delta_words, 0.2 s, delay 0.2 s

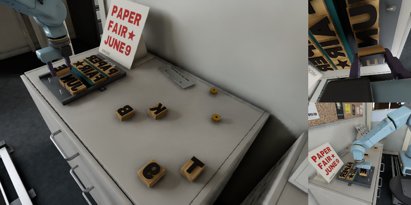R -316 379 609, 0 100 -1, -69 0 -73, 49. Base. Camera 434, 2 67 74, 100 -2 0

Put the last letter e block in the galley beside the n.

R left 3 down 4 away 8 cw 2 close 10 B500500500
